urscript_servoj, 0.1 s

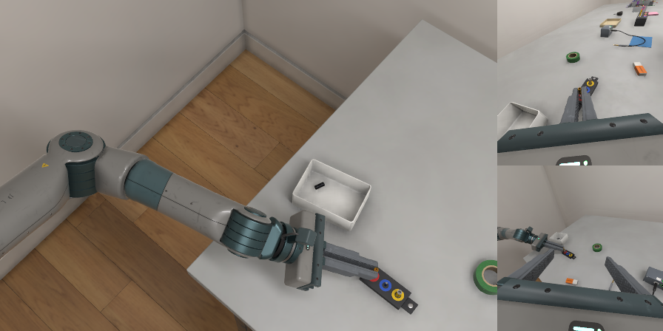R joints -13 53 61 110 -74 90 -13, 437 -567 238, 71 54 -45, 43 -84 -34, 128. L joints 64 7 -85 97 -145 43 -144, 589 -279 45, 35 -77 -53, -91 -42 0, 8. Torso joints 643. Camera 210 -312 1147, 37 27 -89, 52 -85 -5
servoj([-0.2300, 0.9176, 1.0588, 1.9153, -1.2865, 1.5632, -0.2243]) # right
rq_move(0) # right
servoj([1.1199, 0.1192, -1.4917, 1.7000, -2.5334, 0.7422, -2.5181]) # left
rq_move(239) # left
set_torso([0.643])

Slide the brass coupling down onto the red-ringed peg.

servoj([1.1144, 0.1186, -1.4940, 1.6948, -2.5382, 0.7365, -2.5192]) # left
rq_move(255) # left
